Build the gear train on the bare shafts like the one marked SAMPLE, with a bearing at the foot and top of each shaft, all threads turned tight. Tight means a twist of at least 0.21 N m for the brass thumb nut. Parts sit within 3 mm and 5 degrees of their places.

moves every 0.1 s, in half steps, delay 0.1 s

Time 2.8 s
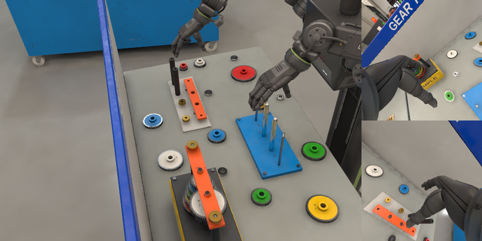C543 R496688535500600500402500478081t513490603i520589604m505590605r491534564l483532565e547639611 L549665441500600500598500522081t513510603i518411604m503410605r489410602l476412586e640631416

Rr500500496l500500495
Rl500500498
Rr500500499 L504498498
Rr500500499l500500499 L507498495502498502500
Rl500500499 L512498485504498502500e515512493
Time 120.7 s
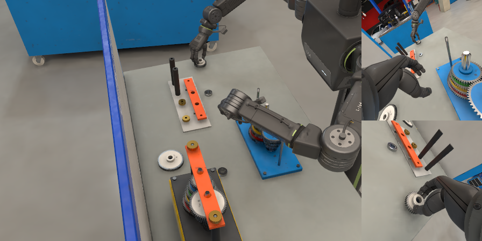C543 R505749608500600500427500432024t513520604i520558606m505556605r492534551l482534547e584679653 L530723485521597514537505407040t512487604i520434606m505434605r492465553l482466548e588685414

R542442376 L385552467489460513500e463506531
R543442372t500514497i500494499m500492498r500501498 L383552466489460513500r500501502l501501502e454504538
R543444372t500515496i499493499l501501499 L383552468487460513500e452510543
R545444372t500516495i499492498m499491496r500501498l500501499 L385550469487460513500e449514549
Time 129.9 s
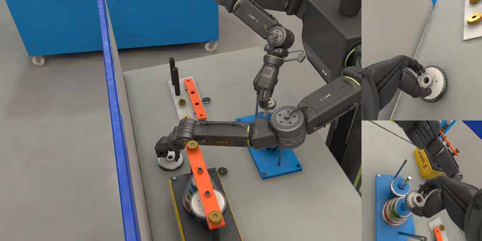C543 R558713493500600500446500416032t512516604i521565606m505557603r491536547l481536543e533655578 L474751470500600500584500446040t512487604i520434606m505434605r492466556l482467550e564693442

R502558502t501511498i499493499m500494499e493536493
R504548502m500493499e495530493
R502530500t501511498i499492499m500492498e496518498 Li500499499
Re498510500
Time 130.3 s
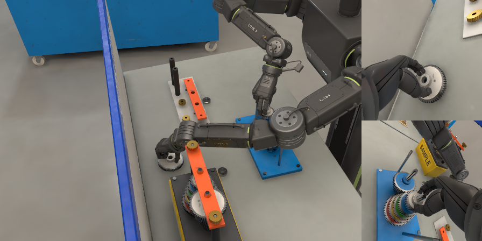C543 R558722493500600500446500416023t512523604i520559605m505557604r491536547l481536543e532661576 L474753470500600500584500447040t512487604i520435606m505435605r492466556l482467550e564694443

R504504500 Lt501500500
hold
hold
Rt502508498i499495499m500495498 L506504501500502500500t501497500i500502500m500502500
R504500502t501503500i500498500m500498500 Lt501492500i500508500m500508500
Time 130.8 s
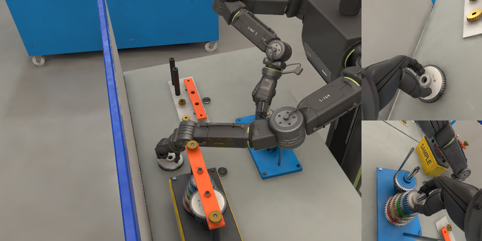C543 R558724493500600500446500416022t512523604i520559605m505556604r491536547l481536543e532662576 L474753470500600500584500446040t512487604i520434605m505435605r492466556l482467550e564694443

R504496502t500499500i500501500m500501500 Lt500488500i500511500m500512500
R504490500t500499500i500501500m500501500 Li500511500m500511500
R502480500t500498500i500502500m500501500 Lt500488500i500506501m500502500
R498472504t500497500i500502500m500502500 Lt501497499i499501500m500502499r500500499
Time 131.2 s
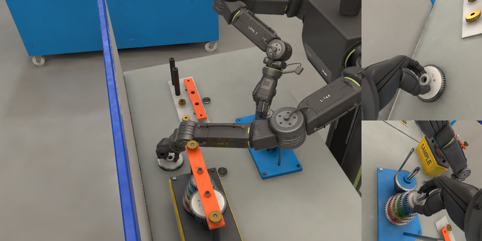C543 R558723493500600500446500416025t511521604i520560605m505558605r491536547l481536543e532662576 L474753470500600500584500446025t512480605i521443605m505443606r492466556l482467550e564694443

R474474520t500494500i500505500m500505500r500499501l500499501 Lt502487496i498504498m500506497r500500498l500500498
R446484537t501494500m500506500l501497502 Lt503479492i498510496m499512495r500500497
R416492556t501495501r500500504l500499502e507494597 L502502502t503478492i498512496m499512495l501500498
R399494568r500499504l501499505 L504496502t502477492i498513496m499514495r500500498l501500498
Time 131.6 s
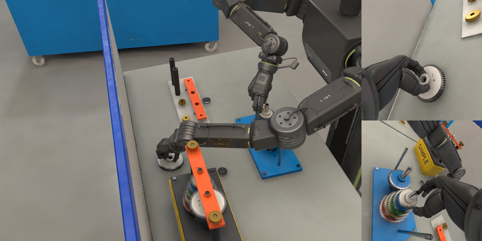C543 R553720497500600500446500416036t512516604i520565606m505563605r491535548l482534544e532660581 L474753470500600500584500446022t513478604i520443605m505444605r492466553l482467549e564694443

R390494576m500501501r500499506 L512482501500502500500r500500498
R388494577l500500502 L524464500500506500500r500500498l500500498
R390496580r500500503l500500501 L552442503500514502500t502479493i499511497m500512495r500500498l500500498e530468439
R393494582r500500502l500500501 L584426504500522502500t502476492i499511497m500513495r500500498e544460418
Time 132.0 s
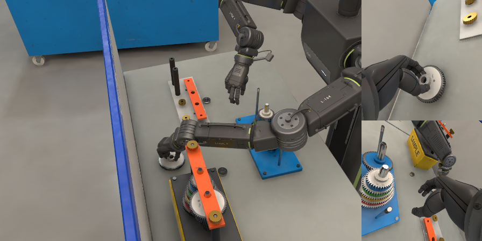C543 R534719509500600500447500415039t512514605i520566606m505565606r491534554l482533548e535660600 L476750470500600500583500444022t512479604i519444605m504445605r492466551l483467546e565693440

R397494586 L608416507500526500500r500500498l500500498e559456409
R399494590l500500501 L618414508500530498500r500500498e565462416
R398494592 L620414508500530498500l500499499e568464424
R402496597 L620416508500532498500e569466432
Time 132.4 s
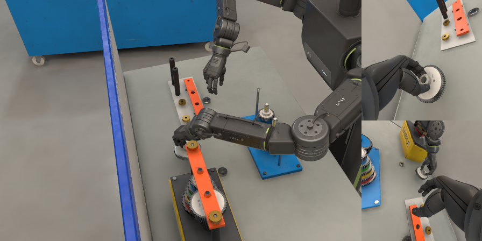C543 R517718523500600500447500415039t512514605i520566606m505565606r491534555l482533549e540662615 L492738471499600500574500433022t512478604i520444605m504444606r492467549l482467544e575687426

R406494601l501500501 L622416508500532498500r499499499l500499499e570464439
R411494604 L622416506500532498500e568466446
R415494608 L622416506500532498500e567468452
R419496611 L620416508500532498500e562472460
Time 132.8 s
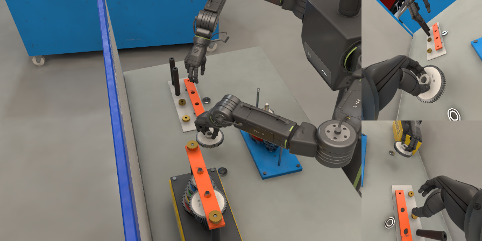C543 R501718539500600500446500416039t512514605i520566606m505565606r491534556l482533550e546664625 L512725472499600499561500421021t512478604i520444605m504444606r491466548l482466543e586681414

R422496615 L620418508500532498500e562472464
R426496615 L622418508502532498500t501477492r500499499l500499500e561476468
R428494616 L626426506500532498500e567480470
R431494614 L630436507500532498500e569484473
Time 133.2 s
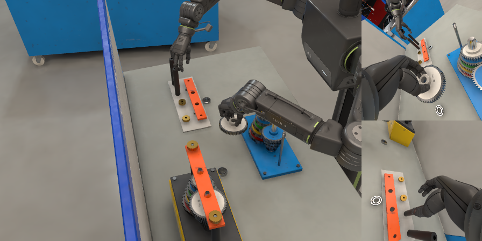C543 R487717558500600500446500416039t512514605i520566606m505565606r491534556l482533550e550667631 L531712473499600500546500411021t512478604i520444605m504444606r491465547l482465543e598676408

R440496601 L632454507500534498500e573484475
R450496581 L630468507500532498500
R466498557 L612482507500526498500
R481498534 L586492504500520498500
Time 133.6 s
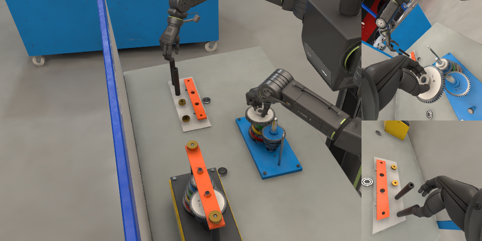C543 R477717574500600500447500416039t512514605i520566606m505565606r491534556l482533550e552670633 L552706474499600500530500404021t511478604i520444605m504444606r491465547l482465543e610674403

L558498504500514498500
R497498506 L534498501
hold
L508496501
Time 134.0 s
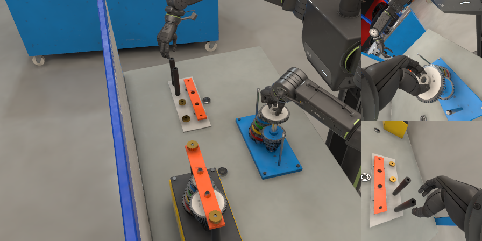C543 R475716577500600500446500416039t512514605i520566606m505565606r491534556l482533550e552670633 L561706475500600500522500403021t511478604i520444605m504444606r491465547l482465543e617674402

hold
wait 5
L502496502
hold
hold
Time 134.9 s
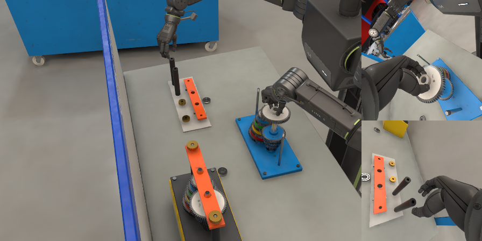C543 R475716577500600500446500416039t512514605i520566606m505565606r491534556l482533550e551670633 L562706475500600500522500402021t511478604i520444605m504444606r491465547l482465543e617674402

hold
R504516498 L506514501m500514493r500499500
R506534499 L506532501
R506546499 L506544501
R504544500 L504548500
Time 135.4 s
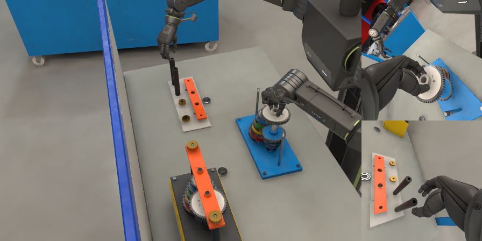C543 R475719577500600500446500416039t512514605i520566606m505565606r491534556l482533550e551671633 L562708475500600500522500402021t511478604i520445605m505444605r492464547l482465543e618675401

R504532500 L504554500
R504520500 L504560500
R504510500 L504556500
L502544500
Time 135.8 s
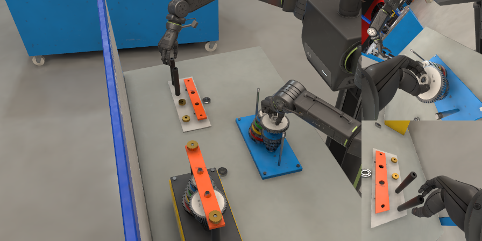C543 R476725577500600500446500416039t512514605i520566606m505565606r491534556l482533550e551673633 L562718475500600500522500402021t511479604i520445605m505444605r492464547l482465543e619678401

R502500500 L502526500
hold
hold
hold
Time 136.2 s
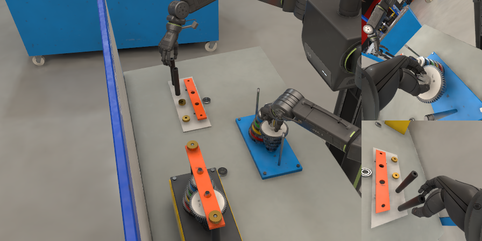C543 R476726577500600500446500416039t512514605i520566606m505565606r491534556l482533550e551674633 L562724475500600500522500402021t511479604i520445605m505444605r492464547l482465543e619679401

Rt500504500i500497500m500496500 L502500500t501482495i499508498m500510496
R500498500500498500500t500509500i500491500m500491500 L502498500t500494499i500503499m500504499
Rt500513500i500487500m500487500 L502494500t500501500i500499500m500499500
Rt500512500i500487500m500489500 L502490500t500501500i500498500
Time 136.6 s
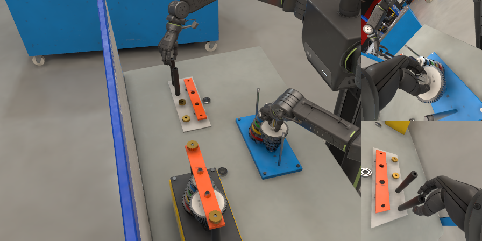C543 R475726577500600500447500415027t512519605i520560606m505559606r491534556l482533550e551674633 L562724475500600500522500402023t511480604i520445605m505444605r492464547l482465543e619679401

Rt501506498i499497499m500497498 L502480500t500501500i500498500m500498500
Rt501512496i499495498m500495497r500500498l500500498 L498472498t500501500i500498500m500498500
R502496500t502519493i498492497m499492496 L475478486500496500500t500505500i500495500m500494500r500501501l500500501
R502492500i499490497r500500497 L447492471500492500500t501507500i500492500m500492500r500501504l500501503e476492504
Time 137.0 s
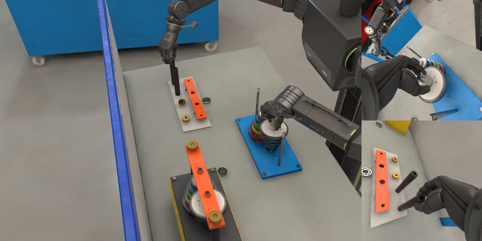C543 R475726577500600500447500415014t513526604i520554605m505553605r491534555l482533549e551674632 L562721475500600500522500403028t511482604i520442605m505441605r492464547l482465543e619679401

R502476500t502516494l501500498 L421504448500486500500i500493500r500501503
R504462498r500500498 L408510431500482500500t501503500r500501506l501502503
R513450489r500500498l501500498 L408512413500480502500r500501504l501501503
R526444476i498490497r500500498l500500498e508472505 L417514399500478502500i500499500m501499500r500501504l501501503
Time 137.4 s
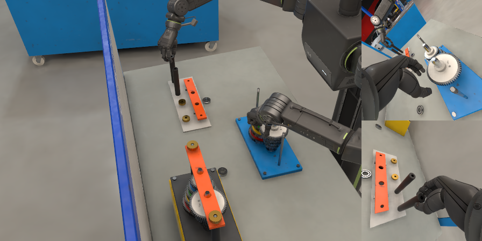C543 R475722577500600500447500415013t513527604i521554605m504552604r492534552l483533547e551673633 L549721466501600500530500404041t512488605i520434605m505434606r492466553l482467547e615678402

R551442455 L431514389500478502500r500500502
R575446433t501515495r500500498l500500498 L445514382500478502500
R592448419 L462512392498482502500l500500501
R599448411 L479510409498486502500
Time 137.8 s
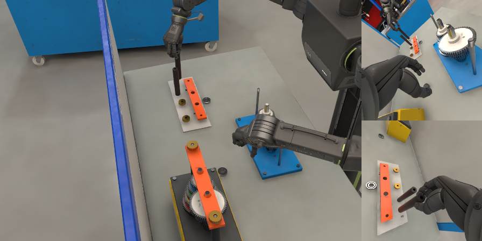C543 R484713569499600500447500415013t513527604i521554605m504551604r492533550l482533545e553668634 L537723448501600501541501409042t512488604i520434605m506433606r492466555l482467549e614679402

R602448408r500501498l500501499 L490506437498490502500
R602450408e497466490 L496504461
R602450408 L498500480
R602450408
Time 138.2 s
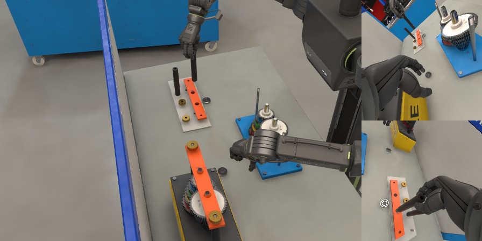C543 R500705554499600501447500415013t512527604i521554605m504551604r492534548l482534543e555664635 L535725438500600500546500411042t512488604i520434605m506433606r492466555l482467550e616680402

R602452406
R600454403
R598456401e469448443
R594458399e467442430
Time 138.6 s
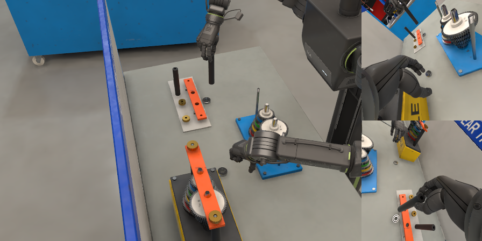C543 R516697538499600501447500415013t512527604i521554605m504551604r492534548l482534543e552657630 L534725437500600500546500411042t512488605i520434605m506433606r492466555l482467550e616680402

R591462394m501494498r500501499l500501499e466438418
R589464392e467440406
R585468388e468440392
R582470385e475442383
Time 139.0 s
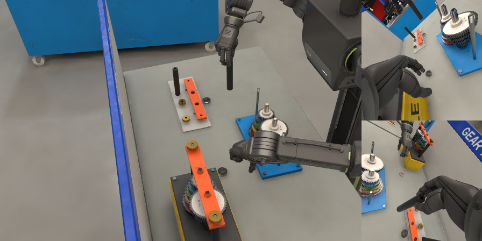C543 R531691520500600501447500415013t512527604i521554605m505552605r492535547l482535542e546647617 L534725437500600500546500411042t512488605i520434605m506433606r492466555l482467550e616680402

R578474383e480446375
R576476381498502500500e489450368
R574480379e497456365
R572480377e506462362
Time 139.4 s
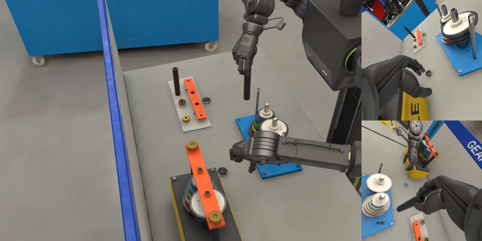C543 R543687500500600501446501416013t512527604i521554605m506552605r492535547l482535542e543638597 L534725437500600500546500411042t512488605i520434605m506433606r492466555l482467550e616680402

R570482376e516470363
R570482376e523476364
R568482378e531482366
R566482382e539488373
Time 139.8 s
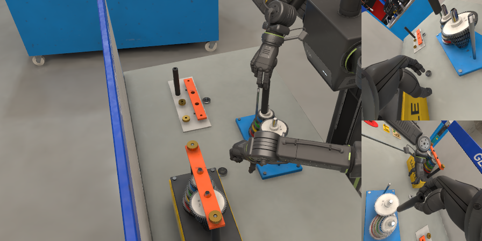C543 R555684479500600501446501416013t512527604i521554605m506552605r492535547l482535542e545631574 L534725437500600500546500411042t512488605i520434605m506433606r492466555l482467550e616680402

R558486399e537496393
R546488420e532500417
R531490447e524502444
R519492468e516502463
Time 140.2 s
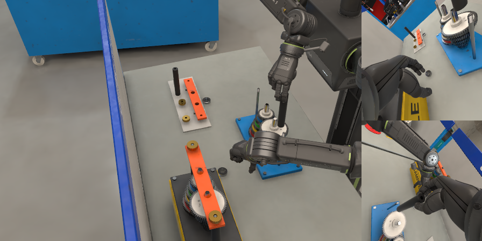C543 R564682462500600501446501416013t512527604i521554605m506552605r492535547l482535542e551630555 L535725437500600500546500411042t512488605i520434605m506433606r492466555l482467550e616680402

R512494483e510504479
R507496491e505502488
hold
hold
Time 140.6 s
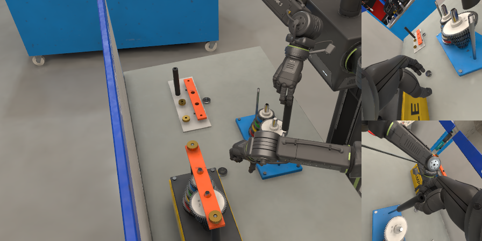C543 R566681458500600500446500416013t512527604i521554605m506552605r492535547l482535542e553630550 L534725437500600500546500411042t512488605i520434605m506433606r492466555l482467550e616680402

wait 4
L502498504
R502498504
Ri498489496r499501500
L502498504
hold
